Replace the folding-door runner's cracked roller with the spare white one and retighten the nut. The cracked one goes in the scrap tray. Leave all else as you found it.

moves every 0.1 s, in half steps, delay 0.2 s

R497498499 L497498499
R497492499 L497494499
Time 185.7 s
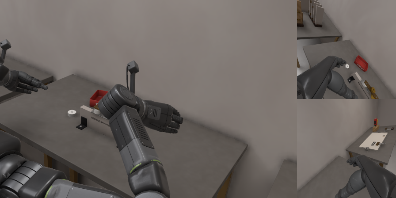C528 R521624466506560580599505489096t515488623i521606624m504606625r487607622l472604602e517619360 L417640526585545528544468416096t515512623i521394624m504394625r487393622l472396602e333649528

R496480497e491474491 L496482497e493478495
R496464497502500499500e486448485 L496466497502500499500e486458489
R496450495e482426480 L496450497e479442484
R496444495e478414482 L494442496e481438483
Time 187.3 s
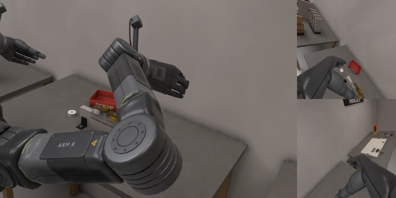C528 R521593466506560580599505489096t515488623i521606624m504606625r487607622l472604602e507572354 L416609525585544528544469416096t515512623i521394624m504394625r487393622l472396602e325614520

R499462503e496442500 L499464503e494458492
R499474503498500501500e496452500 L498476501498500501500e495468494
Re498474501 Le496484497
hold
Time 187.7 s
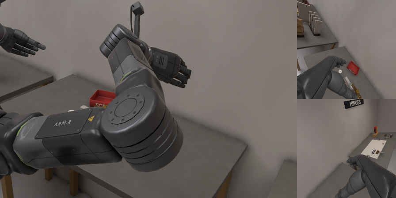C528 R521586466506560580599505489096t515488623i521606624m504606625r487607622l472604602e506562354 L417602525585545528544469416096t515512623i521394624m504394625r487393622l472396602e324606519

L501498502
hold
hold
hold
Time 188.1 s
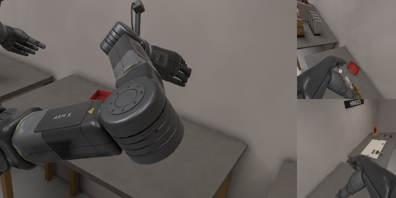C528 R521586466505560580599505489096t515488623i521606624m504606625r487607622l472604602e506561354 L417602526585545528544468416096t515512623i521394624m504394625r487393622l472396602e324606519

B503499495
B510497481
R501498502 B520494462
B529491445
B535489436
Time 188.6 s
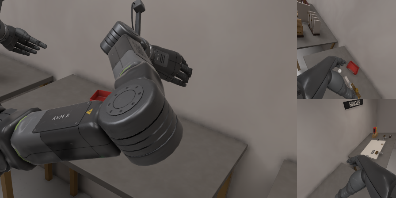C528 R524585463508560580599505486096t515488623i521606624m504606625r487607622l472604602e505561351 L421601526586544525541469415096t515512623i521394624m504394625r487393622l472396602e332606525

B536489433
B534489437
B528491447
B519494464
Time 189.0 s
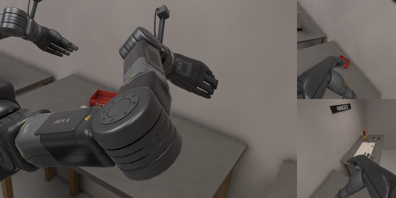C528 R543586450522561576595505469096t515488623i521606624m504606625r487607622l472604602e503561341 L453602530589545509526468409096t515512623i521394624m504394625r487393622l472396602e365606544

L490494494 B508498483
hold
hold
hold
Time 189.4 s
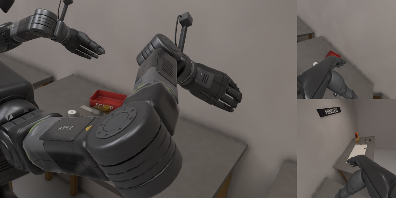C528 R551586440529560574592505461096t515488623i521606624m504606625r487607622l472604602e502561337 L469602528589545501517469407096t515512623i521394624m504394625r487393622l472396602e377606549

hold
hold
hold
hold
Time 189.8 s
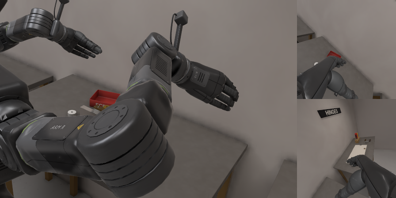C528 R550586440529560574592505461096t515488623i521606624m504606625r487607622l472604602e502561337 L467601528589545502517469407096t515512623i521394624m504394625r487393622l472396602e377606549

hold
hold
hold
Li498500500m500512501r500507501l500501501
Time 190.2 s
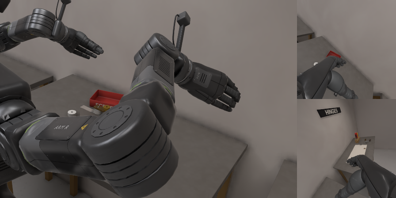C528 R550586440529560574592505461096t515488623i521606624m504606625r487607622l472604602e502561338 L468602528589545502518469407096t515512623i521394624m504394625r487393622l472396602e377606549

Li496500500m500543488r500533498l502518507
Li495500500m502558464r502561474l505549500
Lm502544455r502555453l507563474
Li498500500m502520465r504531452l505544454
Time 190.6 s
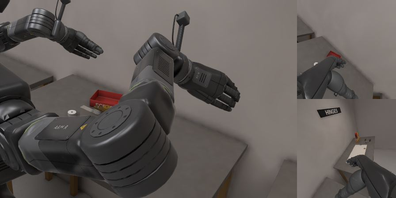C528 R550586441529560574592505461096t515488623i521606624m504606625r487607622l472604602e502561337 L468602528589545502518469407088t515512623i518395624m504424621r487415622l473406607e377606549

Lr502508473l503515461
Lm500502493r500501491l501500482
Lm500501495r500500494l501500493
Rm500499500 Lr500499495l501500496
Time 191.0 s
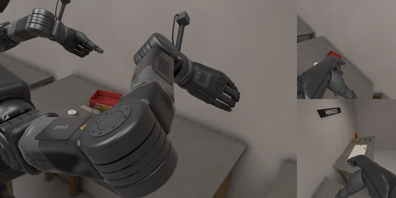C528 R550586440529560574592505461096t515488623i521606624m504606625r487607622l472604602e502561337 L468602528589545502518469407072t515512623i516395624m506456578r490461571l478461565e377606549

Ri498500500m500488501r500494501l500499500
Ri496500500m500457488r500467498l502482507
Ri495500500m502442464r502438474l505451500
Rm502456455r502445453l507438474
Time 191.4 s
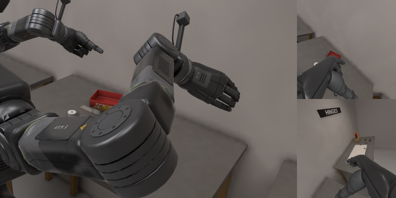C528 R550586440529560574592505461096t515488623i520606624m504599626r487603622l472603603e502561337 L468602528589545502518469407072t515512623i516395624m506457574r490460566l479461560e377606549

Ri498500500m502480465r503469452l505456455
Rl503484459
Rm500498493l500499479
Rm500500495
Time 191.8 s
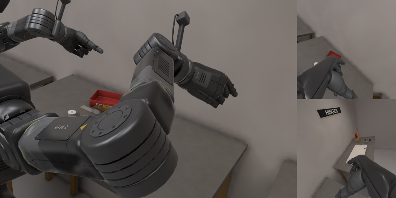C528 R550586440529560574592505461072t515488623i516604624m506545580r490540575l478538572e502561337 L468602528589545502518469407072t515512623i516395624m506457574r490460566l479461560e377606549

Rr501500498l501500498
R502502499r501500498
R508506494499498503500r500500498
R516512488500498504500r500500498
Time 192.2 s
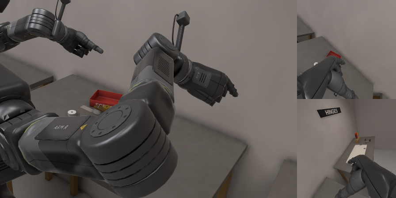C528 R550586440529560574592505461072t515488623i516605624m506544574r490539569l479539560e502561337 L468602528589545502518469407072t515512623i516395624m506457574r490460566l479461560e377606549

R525520483499496507500
R531530481498494510500
R533542482498490510500r500501499e522576481
R534552484499486512500e525590483
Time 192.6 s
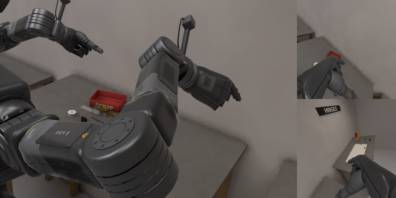C528 R554589438525562575592508462072t515488623i516605624m506544574r490539567l479539560e504568335 L468602528589545502517468407072t515512623i516395624m506457574r490460566l479461560e377606549

R532566493497480512500e531604490
R529574504498476514500e530608499
R519588522497470512500e534614510
R511594541497464512500e537618527
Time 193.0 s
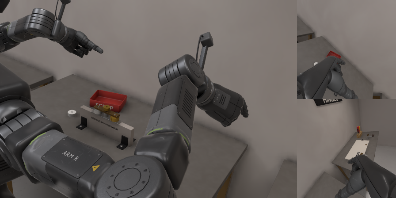C528 R560600435512564576595515472072t515488623i516606624m506544574r490540566l479539560e509586332 L468601528589545502517469407072t515512623i516395624m506457574r490460566l479461560e377606549

R498596561498458510500
R483594581499454507500
R467590598499448503500e535610572
R451584615499444498500e533598586
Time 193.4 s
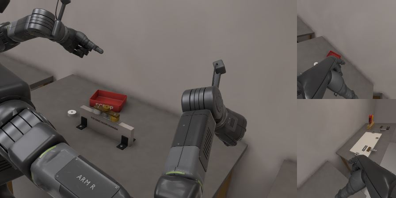C528 R561618443488565575597522496072t515488623i516606624m506544574r490540566l479539560e516609340 L468602528589545502518469407072t515512623i516395624m506457574r490460566l479461560e377606549

R438574625501440493500e528586595
R424564632502440490500e525576603
R414552630503440488500e521562608
R407538625504442485500e516548608
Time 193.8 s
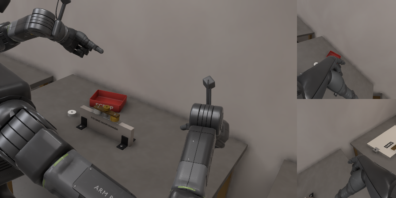C528 R551634465462565566592521532072t515488623i516606624m506544574r490540566l479539560e522626358 L468601528589545502518469407072t515512623i516395624m506457574r490460566l479461560e377606549

R405526616505446482500e510536604
R405520603507450481500e506526597
R410512590507456481500e502518588
R420508574506462484500e501512575
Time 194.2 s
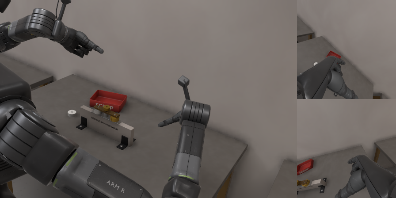C528 R533642488447569549575512565072t515488623i516606624m506544574r490540566l479539560e525634378 L468602528589545502518468407072t515512623i516395624m506457574r490460566l479461560e377606549

R431502560504468485500e499506563
R447502543504476489500e497504546
R466500525503486492500
R483500510503494496500
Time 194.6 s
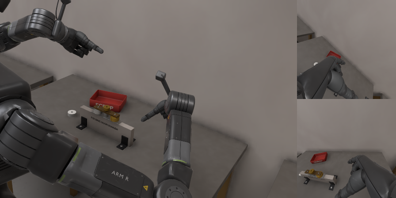C528 R518644502443573538558503582072t515488623i516606624m506544574r490540566l479539560e525636391 L468602528589545502518468407072t515512623i516395624m506457574r490460566l479461560e377606549

hold
hold
R499496498500500500500
hold
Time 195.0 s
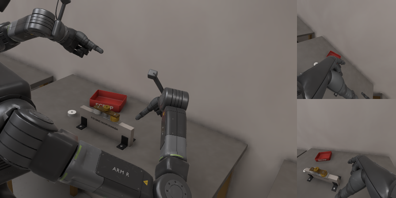C528 R515644504444574536554500584072t515488623i516606624m506544574r490540566l479539560e524636392 L468602528589545502517468407072t515512623i516395624m506457574r490460566l479461560e377606549

R498498501t500503501i500497501 L497500499501502502500t500497501i500503501
R497506499t500509502i500492502 L500504500504506505500t500491501i500508501
R497512499t500511501i500489501 L501510502508514507500t500489501i500511501
R498516496t500511500i500488500 L502518504514522511500t500489500i500512500
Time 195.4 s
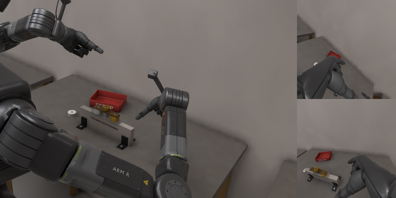C528 R515644505444574536554500584067t515491624i516602625m506544574r490540566l479539560e524636392 L468602528589546501516469406066t515509624i516398625m506457574r490460566l479461560e377606549

R499514498t500510500i500489500 L502524508517528516500t500488500i500513500
Rt500511500i500488500 L502528508519532517500t500487500i500513500
Rt500513500i500487500 L503530510520532519500t500486500i500513500
Rt500511500i500488500 L503530510519532517500t500488500i500512500
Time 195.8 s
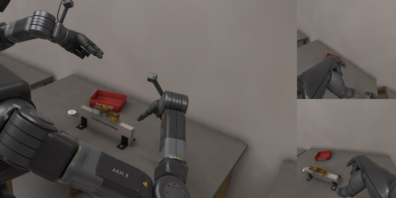C528 R515647504444574536554500584045t515505625i516587626m506544574r490540566l479539560e524637392 L468607529584554491503480402042t515493624i516415625m506457574r490460566l479461560e370607549

Rt500510500i500489500 L504528509519532517500t500490500i500505500
Rt500509500i500495500 L505528506519534517500t500498500i500504500
Rt500499500i500499500 L505528506520532519500t500498500
Rt501514497i501483496m500500499r500500498l500501498 L505528506520532519500t500501500i500501500
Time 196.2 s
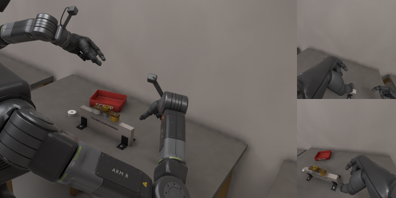C528 R515647504444574536554500584025t515518625i516573625m506544574r490540566l479539560e524637392 L469613531574565482483492402025t515481624i516425625m506457574r490460566l479461560e364608548

Rt500501500i499498500m500500501r500500499l500500499 L503528507520532519500t501487498i501513498m500500499r500500498l500500498
Rt500511498i500491498m500499500 L503526507519532517500t500498500i499501500m500499500r499500500l500500499
Rt499497501i499507502m500500501r500500501l500500501 L505528506519532517500t501488498i501511498m500500499r500500499
L505528506519532517500t499504501i499494501m500500501r500500501l500500501
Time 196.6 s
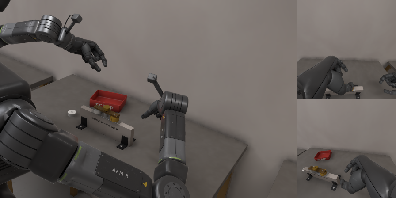C528 R515647504444574536554500584016t516524624i516566625m506544574r490540565l479539559e524637392 L470619532560576477463501407015t516475624i516433624m506457573r490460565l479461559e362608548

L505528506519532517500
L505528506520532519500
L507528505520532519500
L506528504520532519500
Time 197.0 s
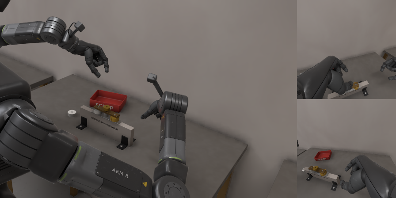C528 R515647504444574536554500584020t515523624i515570626m506544574r490540566l479539560e524637392 L470626534546586476444507418021t515478624i515428625m506457574r490460566l479461559e362608548

L506528504519534517500t500501500
L506528504519532517500
L506530504519532517500
L506530504520532519500
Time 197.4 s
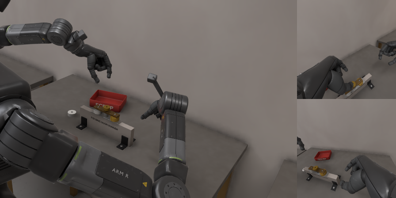C528 R515647504444574536554500584020t515523624i515570626m506544574r490540566l479539560e524637392 L471632535530593480427509433022t515479625i515427625m506457574r490460566l479461560e364607548

L506530504520532519500
L504528505520532519500
L504530505519532517500
L505530502519532517500
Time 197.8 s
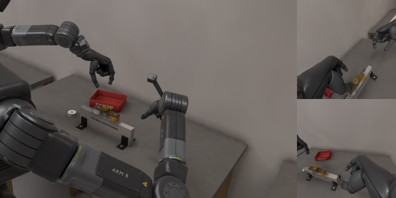C528 R515647504444574536554500584020t515523624i515570626m506544574r490540566l479539560e524637392 L472638537515598488413507451022t515479625i515427625m506457574r490460566l479461560e368607549

L505528502519530516500
L504522503515524513500
L501514502511518510500
L500506500
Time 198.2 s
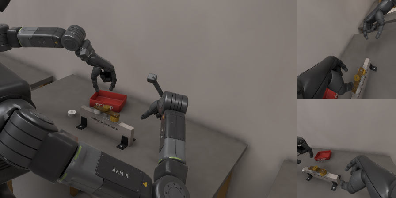C528 R515647504444574536554500584020t515523624i515570626m506544574r490540566l479539560e524637392 L473644538503600498405502469022t515479625i515427625m506457574r490460566l479461560e372607549

L499500498
hold
hold
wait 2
R496498497 L498496496
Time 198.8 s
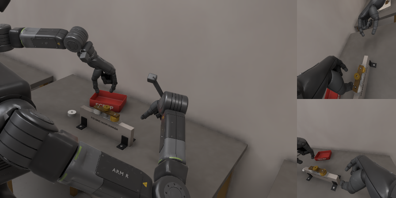C528 R515647504444574536554500584020t515523624i515570626m506544574r490540566l479539560e524637391 L473645538500600500404500473022t515479625i515427625m506457574r490460566l479461560e373607549

hold
hold
R499496498
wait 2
L505516496
L511534495
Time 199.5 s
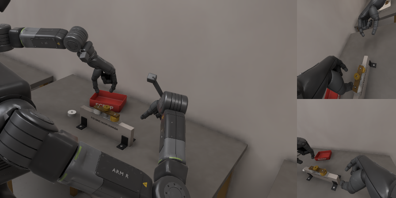C528 R515647504444574536554500584020t515523624i515570626m506544574r490540566l479539560e524637391 L473645538500600500404500473022t515479625i515427625m506457574r490460566l479461560e373607549

L513550494
L511550495
L507544497
L505536496
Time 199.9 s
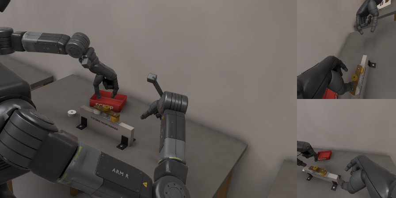C528 R515647504444574536554500584020t515523624i515570626m506544574r490540566l479539560e524637391 L475653537500600500404500473022t515479625i515427625m506457574r490460566l479461560e375610548

L503528496500500500500
L500528496
L499526498
L498524501
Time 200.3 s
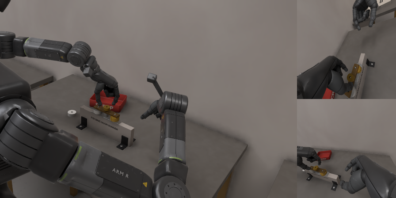C528 R515647504444574536554500584020t515523624i515570626m506544574r490540566l479539560e524637391 L476659537500600500404500473022t515479625i515427625m506457574r490460566l479461560e376614548

L498516501
hold
L499498498
hold
